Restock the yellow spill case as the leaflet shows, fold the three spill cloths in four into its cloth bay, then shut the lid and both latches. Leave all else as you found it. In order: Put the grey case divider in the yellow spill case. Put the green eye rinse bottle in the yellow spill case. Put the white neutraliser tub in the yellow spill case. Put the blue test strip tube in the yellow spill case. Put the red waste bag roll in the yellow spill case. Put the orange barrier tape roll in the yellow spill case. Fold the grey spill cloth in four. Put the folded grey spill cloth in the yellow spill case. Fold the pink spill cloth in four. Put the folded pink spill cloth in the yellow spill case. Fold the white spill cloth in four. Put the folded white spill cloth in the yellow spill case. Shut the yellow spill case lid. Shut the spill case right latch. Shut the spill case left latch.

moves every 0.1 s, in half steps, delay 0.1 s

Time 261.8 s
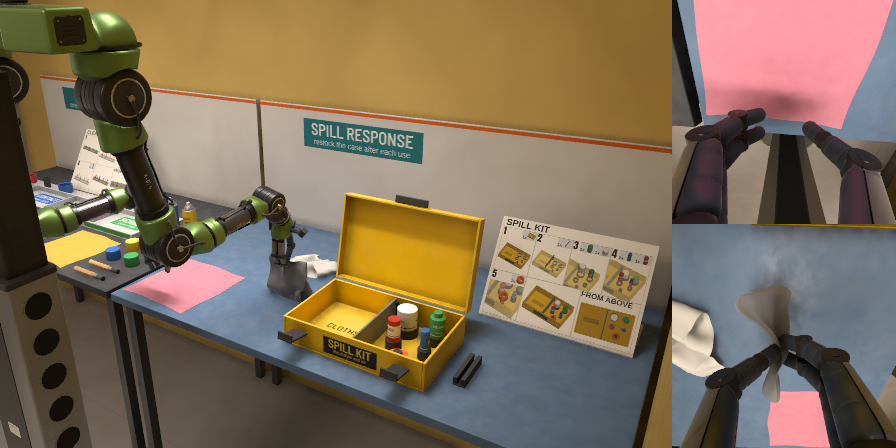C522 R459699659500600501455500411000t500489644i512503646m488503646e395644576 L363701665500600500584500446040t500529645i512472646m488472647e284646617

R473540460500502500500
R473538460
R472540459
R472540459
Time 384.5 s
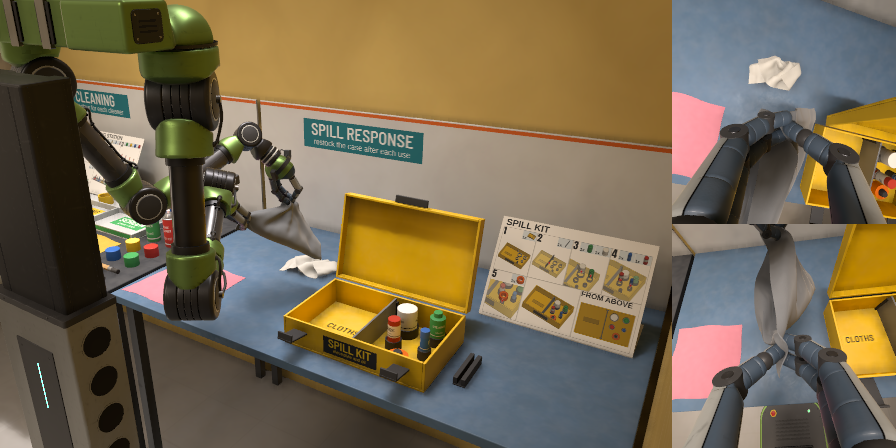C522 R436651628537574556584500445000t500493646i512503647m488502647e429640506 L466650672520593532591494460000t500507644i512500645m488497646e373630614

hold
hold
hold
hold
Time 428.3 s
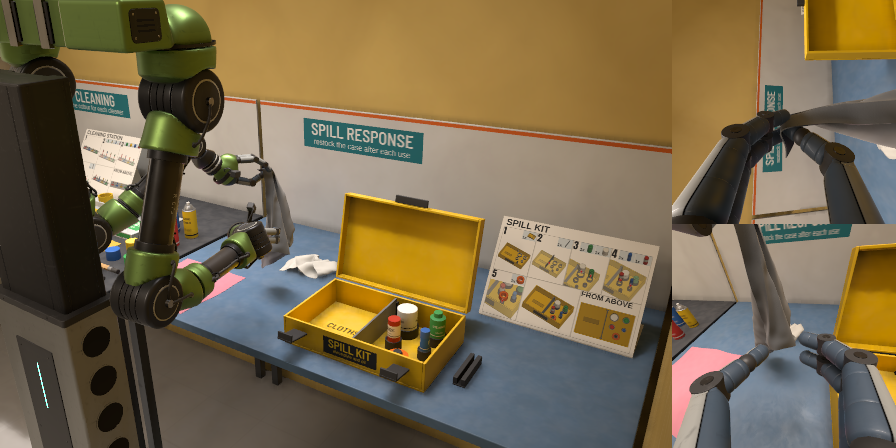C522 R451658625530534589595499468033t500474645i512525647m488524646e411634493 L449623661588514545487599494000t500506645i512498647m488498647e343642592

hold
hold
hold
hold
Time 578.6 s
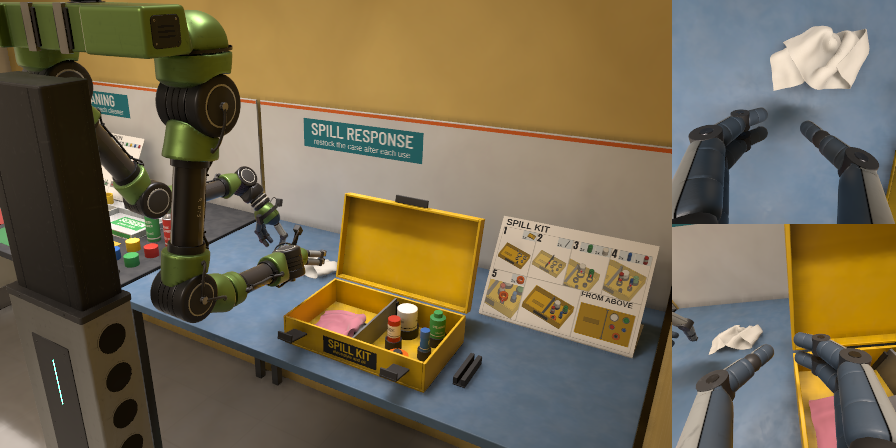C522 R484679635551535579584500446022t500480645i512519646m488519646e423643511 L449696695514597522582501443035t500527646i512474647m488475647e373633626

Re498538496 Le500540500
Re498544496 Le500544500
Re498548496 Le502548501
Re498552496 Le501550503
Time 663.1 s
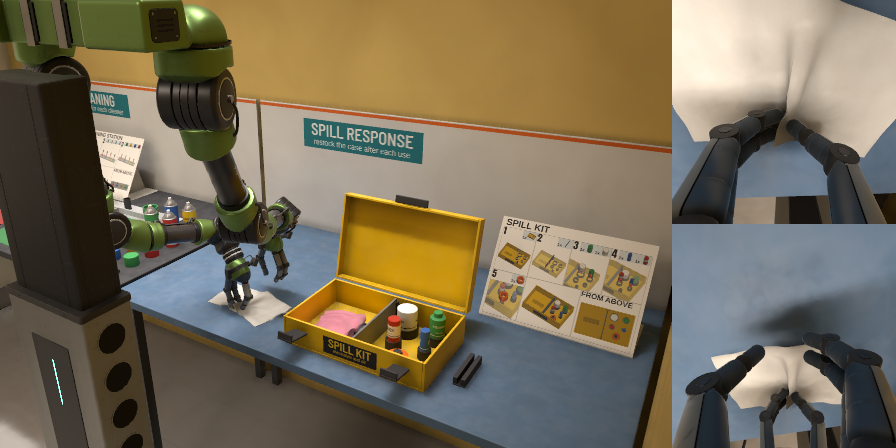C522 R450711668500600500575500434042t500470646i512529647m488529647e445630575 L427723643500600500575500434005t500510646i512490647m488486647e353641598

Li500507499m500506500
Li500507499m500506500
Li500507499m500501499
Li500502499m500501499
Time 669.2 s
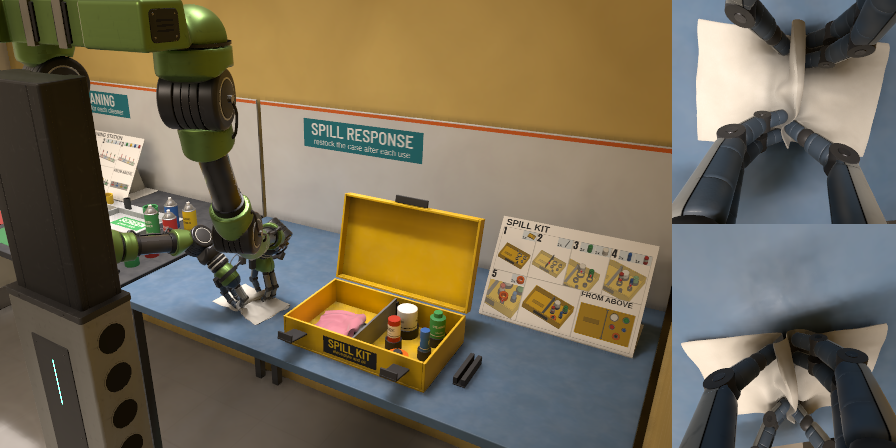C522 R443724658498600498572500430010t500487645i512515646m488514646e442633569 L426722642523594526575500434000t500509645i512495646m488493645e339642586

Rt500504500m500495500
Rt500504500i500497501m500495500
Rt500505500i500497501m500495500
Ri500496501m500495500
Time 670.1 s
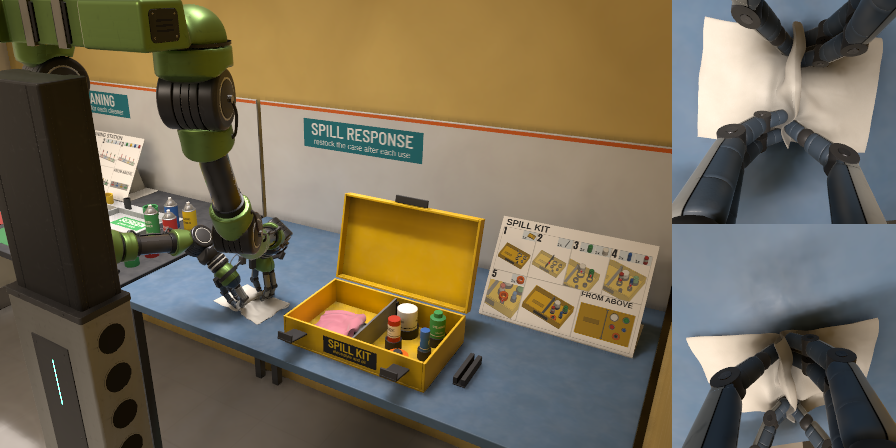C522 R443723658498600498572500430002t500490646i512508647m488509647e443633569 L427722642522594526575500434000t500509645i512495646m488493645e339642586

Rt500513494i500492496m500489496
Rt500521490i500486493m500483493
Rt500523488i500484492m500482492
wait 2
R500502496 L499498497
R499500497 L499494497
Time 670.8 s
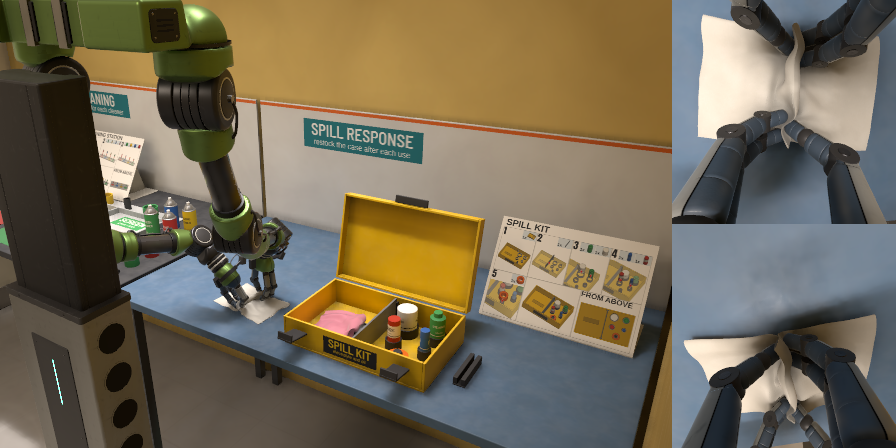C522 R443723658498600498572500430000t500491645i512508646m488508647e442633569 L427722642523594526575500434000t500509645i512495646m488493645e339642586

R499494497 L498490499
R499486497 L498484499
R499478497 L498480499
R499472497 L499476497
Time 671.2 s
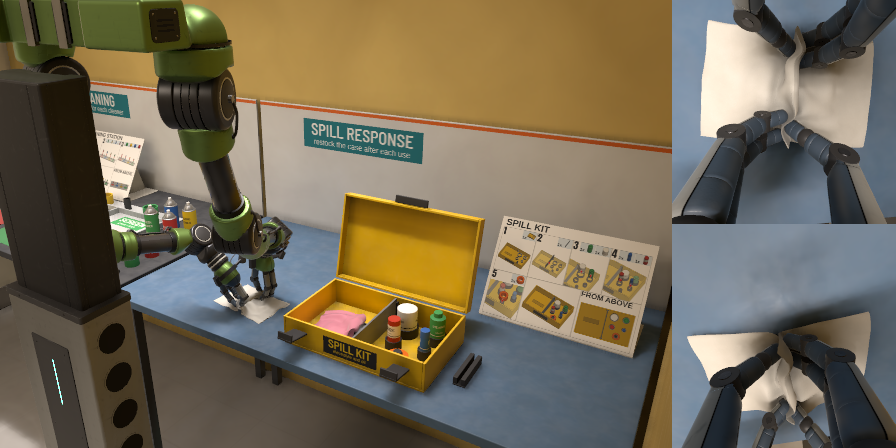C522 R443722658498600498572500430000t500491645i512507646m488508647e442634568 L426720642523594526575500434000t500509645i512495646m488493645e338642585

R499468497 L499474497
R501466498 L499472497
R503460499 L501466498
R504454500500498500500 L506458499
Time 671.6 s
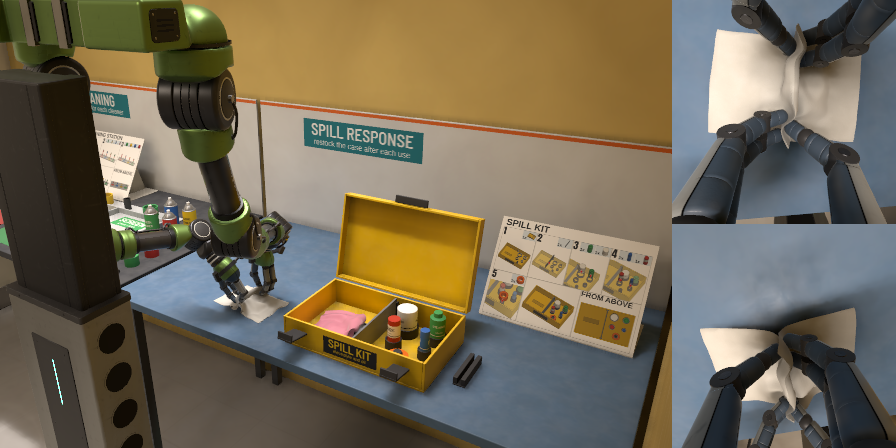C522 R443717658498600498572500430000t500491645i512507646m488508647e442635566 L426716642523594526575500434000t500509645i512495646m488493645e337642584

R506444502500496500500 L508448498499498502500
R510436504499494502500 L512440496
R512430503499494502500 L514432497497496501500
R512426503499494502500 L515428498497496501500
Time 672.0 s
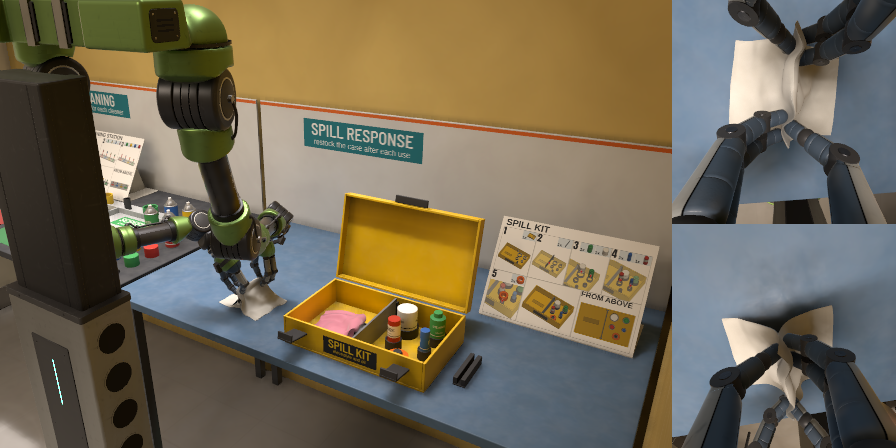C522 R444708658497600498574500432000t500491645i512507646m488508647e442635565 L428708642522594526576500435000t500509645i512495646m488493645e337642584

R512424503497494501500 L517426496496496502500
R512422503497494501500 L517426496498496503500
R514422504497492501500 L518426495498496503500
R515424502499492502500 L519426496499494502500
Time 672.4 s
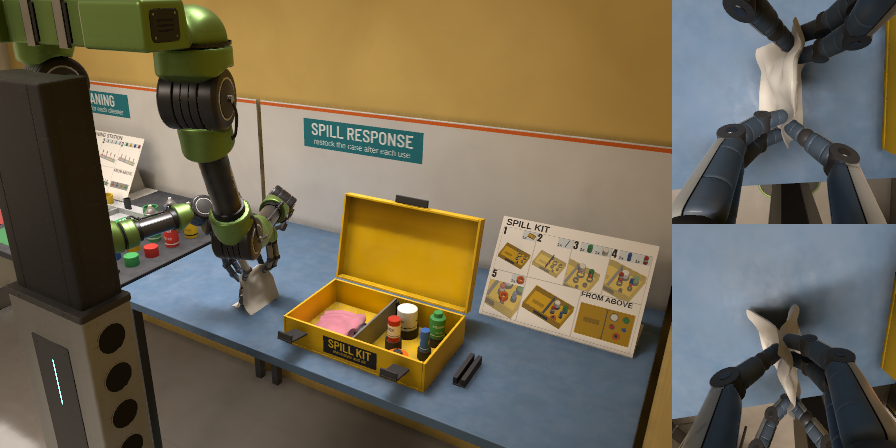C522 R446697659497600496576500435000t500492645i512507646m488508647e443635565 L431696642520595524577500436000t500509645i512495646m488493645e338642585

R518424502499492502500 L520426494497494501500
R519426500499492502500 L524426492497492501500
R522424499497490501500 L524426492497492501500
R522426499497490501500 L527426491499492502500
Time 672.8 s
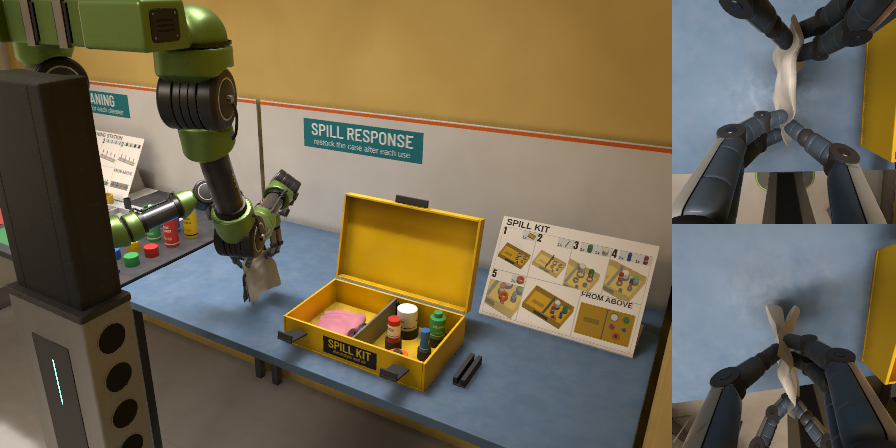C522 R449685659496600496579500438000t500492645i512507646m488508647e444634567 L434685641519595524580500439000t500509645i512495646m488493645e341642588

R522426499498490499500 L525426490499492502500
R522426499500490500500 L525428490499492502500
R520430498500490500500 L524432492500492500500
R517438499499492502500 L521440492500492500500
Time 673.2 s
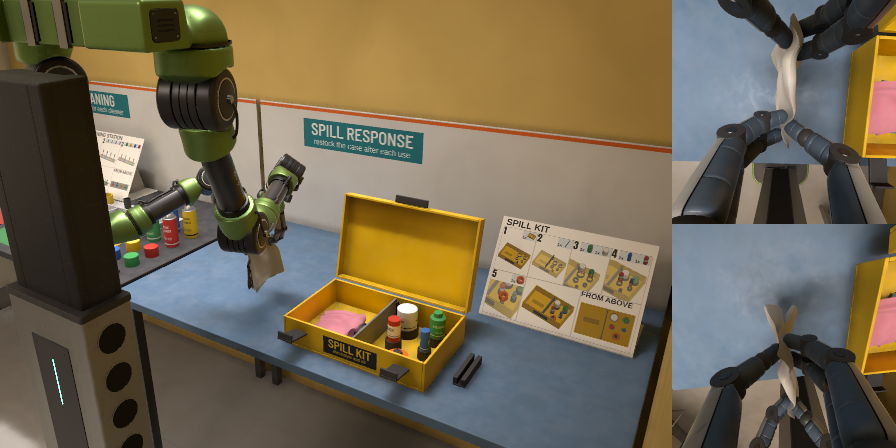C522 R452674659497600495582500443000t500492645i512507646m488509647e446633569 L438674640517595524582500443000t500509645i512495646m488493645e345642590

R513452499499494502500 L516452493
R509464501499496502500 L510466495
L505480496
R503488499498498499500 L502488497
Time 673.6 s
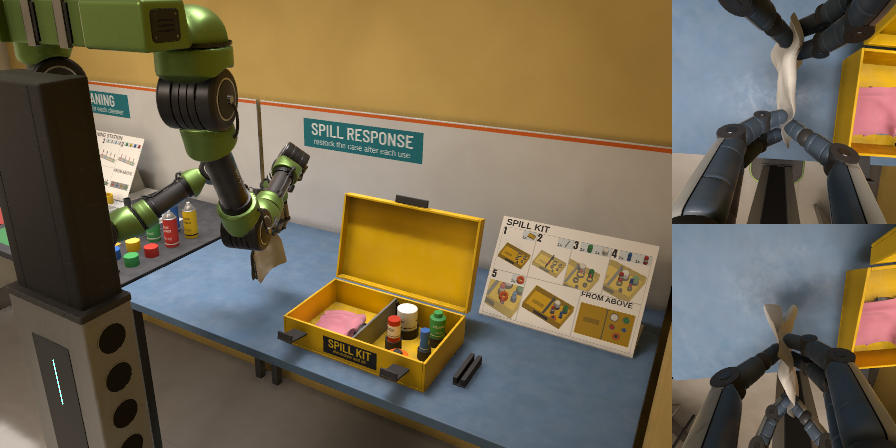C522 R454668659496600495583500445000t500492645i512507646m488509647e447632571 L441668640516595525583500445000t500509645i512495646m488493645e347642592

hold
R500498500
hold
hold
hold
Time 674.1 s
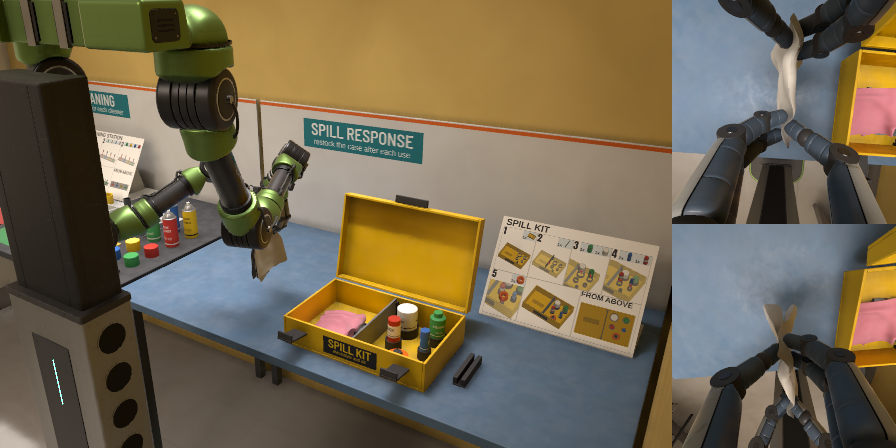C522 R454667659497600494584499445000t500492645i512507646m488509647e448631572 L441667640516595525584500445000t500509645i512495646m488493645e348642592

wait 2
B500498500
B499491500
B497479499
R503498495502500501500 B496465499
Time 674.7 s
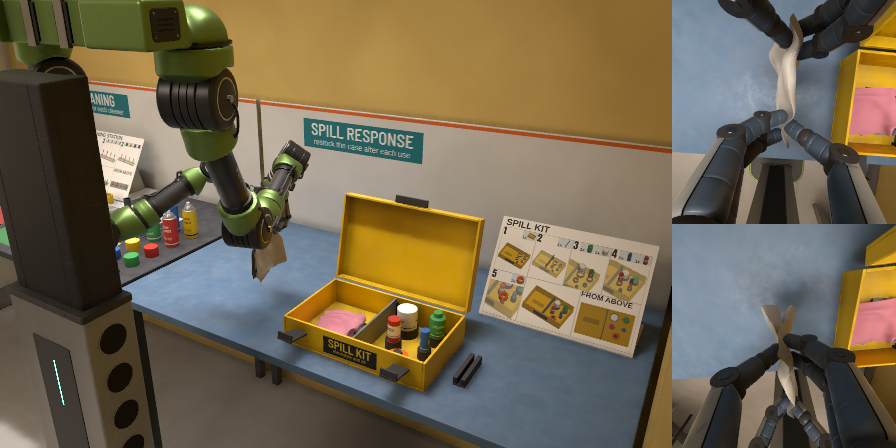C522 R456668658497600493584499445000t500492645i512507646m488509647e450631569 L443667638517595524583499445000t500509645i512495646m488493645e351642590

R508498491 B494454499
B493445499
B492440498
B492437498
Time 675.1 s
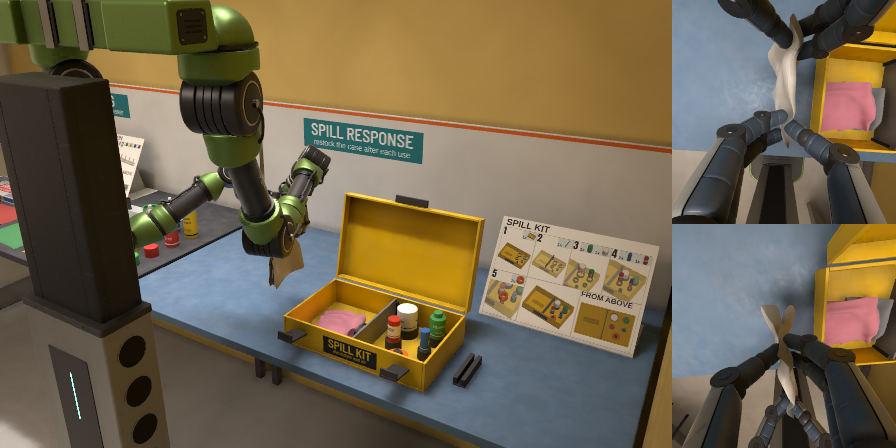C522 R474667642496600494584500445000t500492645i512507646m488509647e467632555 L461667623516595525583500445000t500509645i512495646m488493645e368642576

B492437498
B493440498
B494446498
B494455499
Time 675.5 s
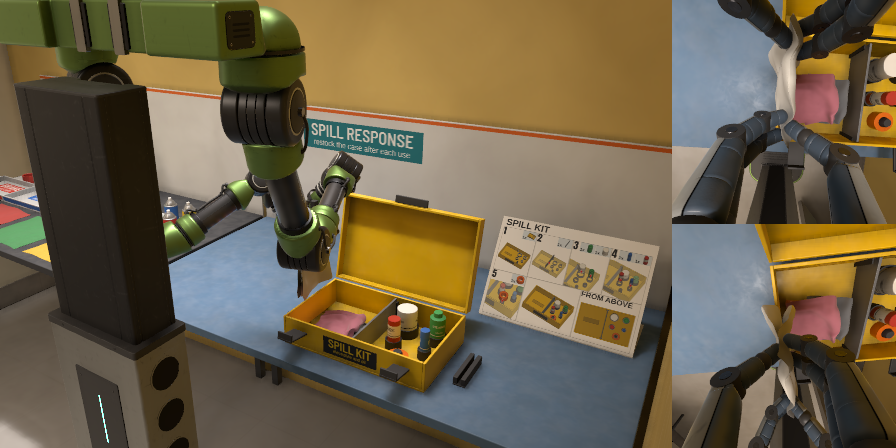C522 R494667625496600494583500445000t500492645i512507646m488509647e486631538 L481667606516595525583500444000t500509645i512495646m488493645e387642560

B495465499
L492500502498500499500 B497477499
hold
hold
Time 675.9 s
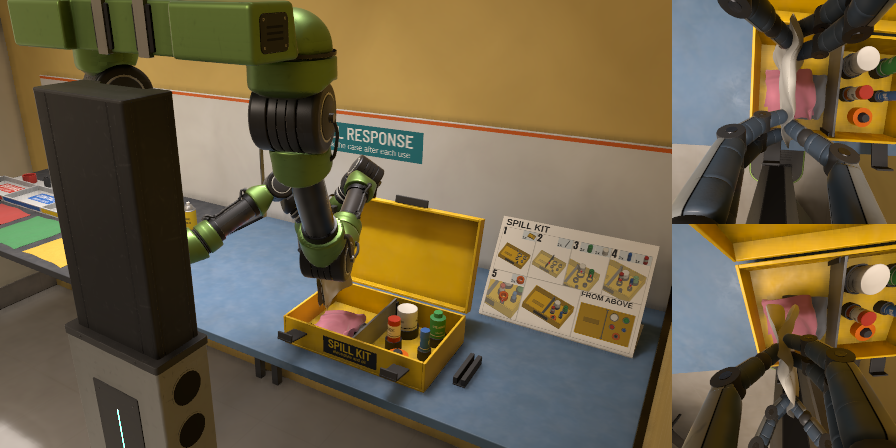C522 R503667618496600495583500444000t500492645i512507646m488509647e495631531 L490667599516595525583500444000t500509645i512495646m488493645e395642553

hold
R494498501 B500499500
R503498495
hold
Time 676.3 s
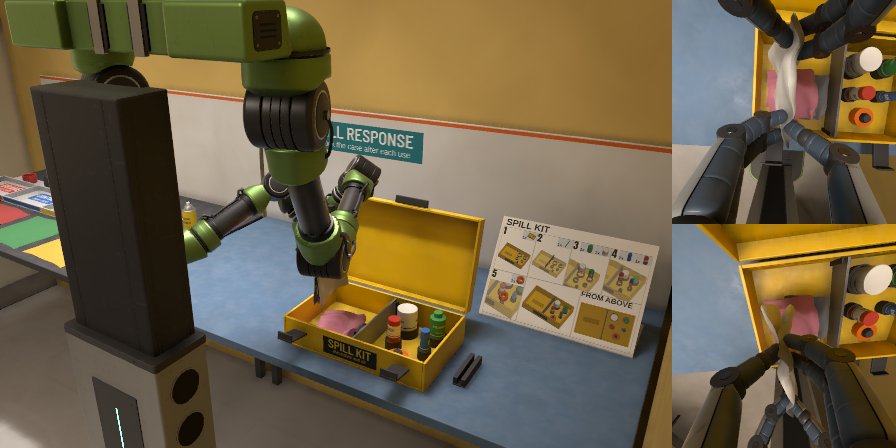C522 R501667619497600494583499445000t500492645i512507646m488508647e494631531 L488667600517596524583499444000t500509645i512495646m488493645e395642553

hold
hold
L497498501
hold
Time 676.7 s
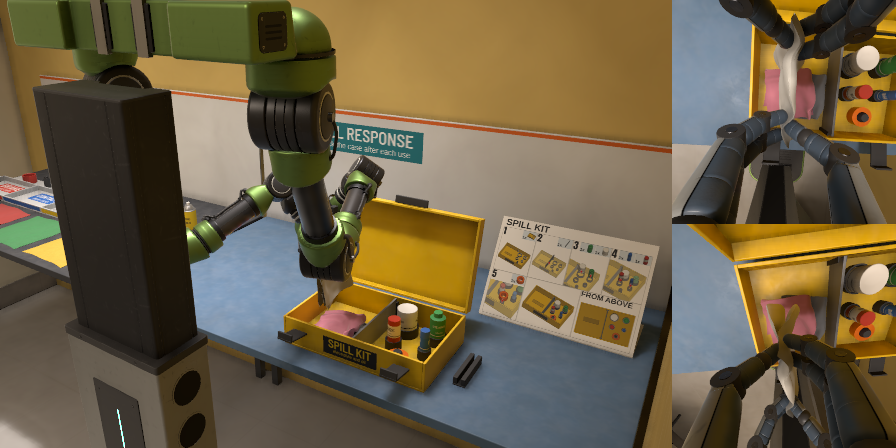C522 R503667618496600495583500444000t500492645i512507646m488508647e495631531 L489667599517596524583500444000t500509645i512495646m488493645e395642553

hold
hold
hold
R499498497
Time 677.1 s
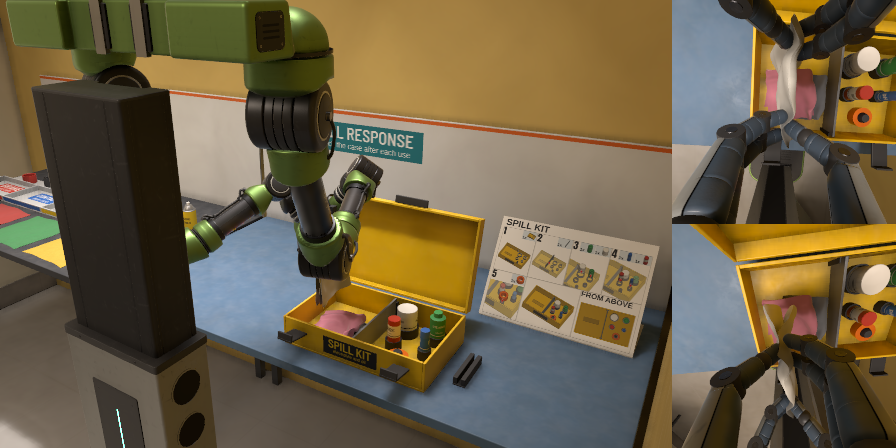C522 R502667619496600494583500444000t500492645i512507646m488508647e495631531 L489667600517596524583500444000t500509645i512495646m488493645e395642553

hold
hold
hold
hold
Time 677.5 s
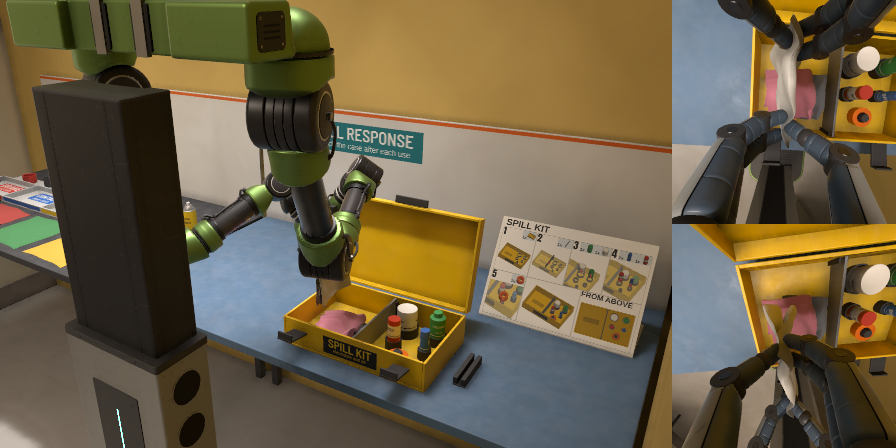C522 R502667619496600494583500444000t500492645i512507646m488508647e495631531 L489667600517596524583500444000t500509645i512495646m488493645e395642553

hold
hold
hold
hold
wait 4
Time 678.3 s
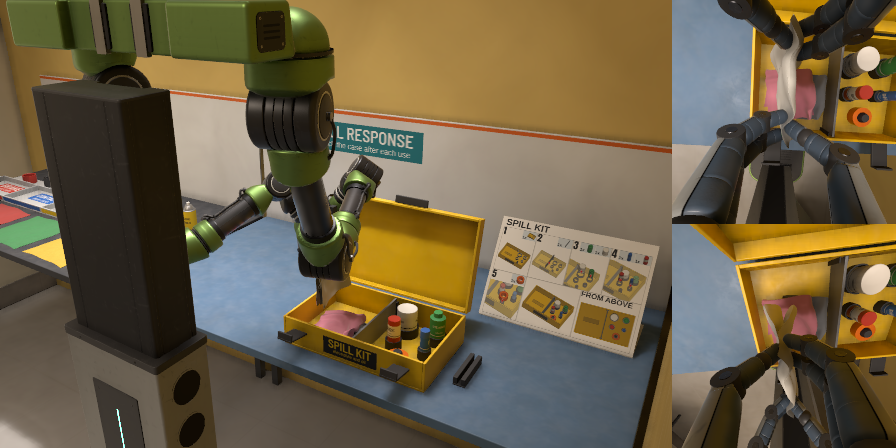C522 R502667619496600494583500444000t500492645i512507646m488508647e495631531 L489667600517596524583500444000t500509645i512495646m488493645e395642553

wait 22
R498502499 L498504499
R498508503 L497510501502500501500
R497520508501500503500 L497520505
R497530512502498504500 L496530510502498504500
R495540516504498505500 L496540514504498505500
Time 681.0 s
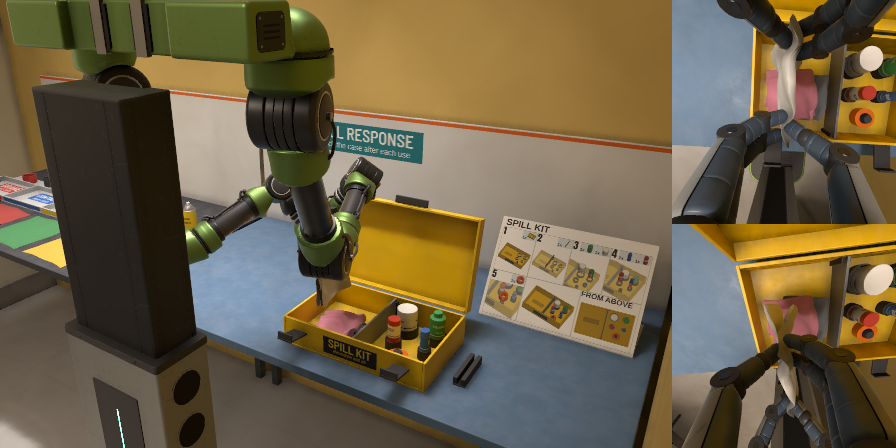C522 R502670620495600495583501445000t500492645i512507646m488508647e495631531 L489670600516596525583501444000t500509645i512495646m488493645e395642553

R493546519504498505500 L494548517503498507500
R489548521505498508500 L491550518505498508500
R486548522506500509500 L488550519505498508500
R483544520508500510500 L482548517506498509500
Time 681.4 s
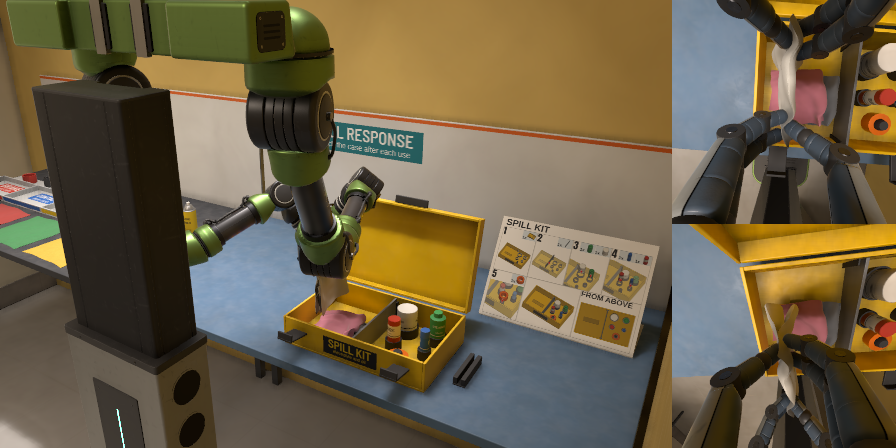C522 R501677623492600497584505446000t500492645i512507646m488508647e495631533 L488677604512596527584505445000t500509645i512495646m488493645e395642553

R478542517508500510500 L478544517507500511500
R476538516509500513500 L474540515509500513500
R473536516509500513500 L473536516509500513500
R476534516509500513500 L474536515509500513500
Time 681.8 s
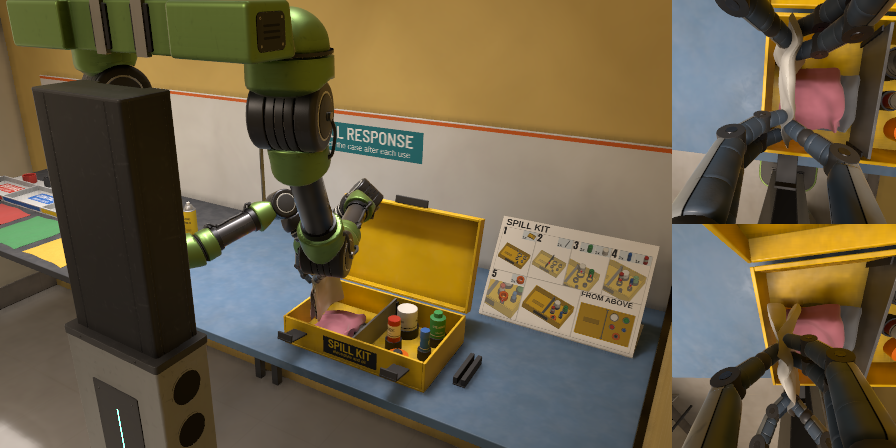C522 R497684626486599501583512446000t500492645i512507646m488508647e495630533 L484684606506595531583512446000t500509645i512495646m488493645e394642553

R477532514509500513500 L474532515509500513500
R478528512507500511500 L476530511507500511500
R482524510506500509500 L480524509508500510500
R486518508506500506500 L484518507
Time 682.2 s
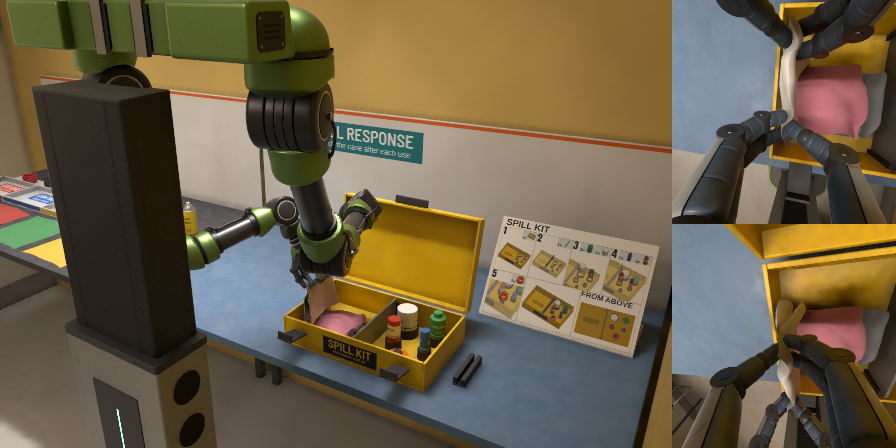C522 R494689628480598504582519447000t500492645i512507646m488508647e495630534 L481689609500594534582519446000t500509645i512495646m488493645e394642552

R490512505504500505500 L488514504504500505500
hold
hold
R498500499
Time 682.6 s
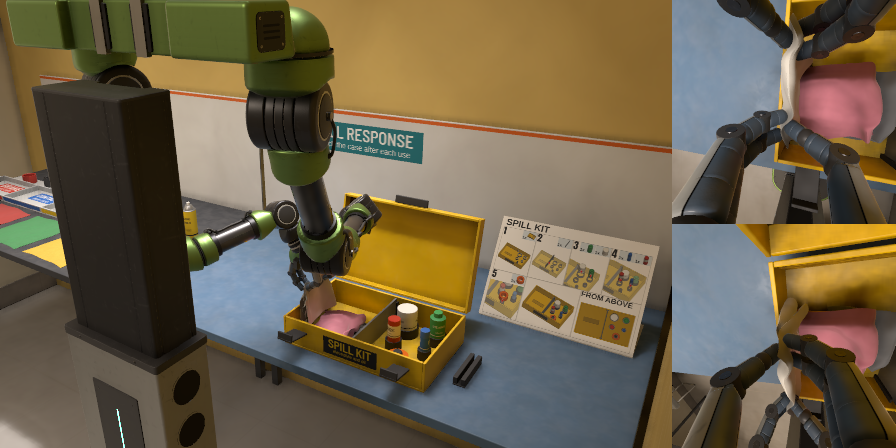C522 R492691629478597506582522447000t500492645i512507646m488508647e495630534 L479691610498593536582522447000t500509645i512495646m488493645e393642552

hold
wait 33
R502498497 L503500495
R506500494 L507502493498500499500
R514504490498500496500 L512504489498500496500
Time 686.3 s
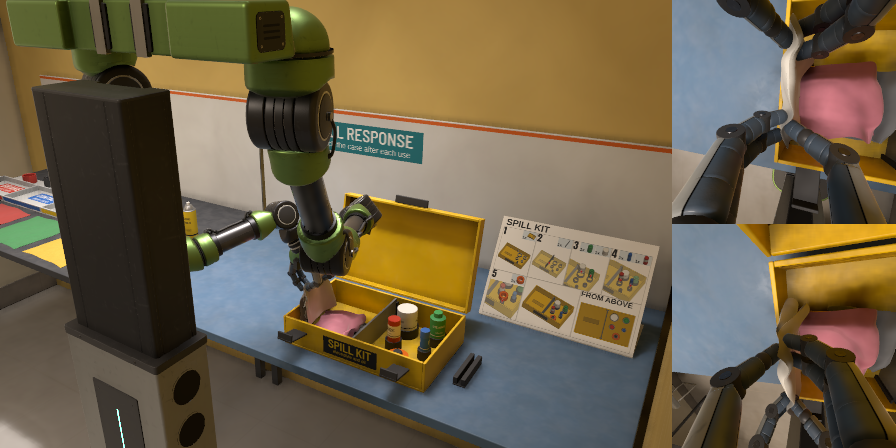C522 R493691629478597506582522447000t500492645i512507646m488508647e495630534 L480691610498593536582522447000t500509645i512495646m488493645e394642552

R521506485497500493500 L520506484497500493500
R527510479494500491500 L527510479495500492500
R531514477493500489500 L532514475495500490500
R535518475493500489500 L535518475491500487500
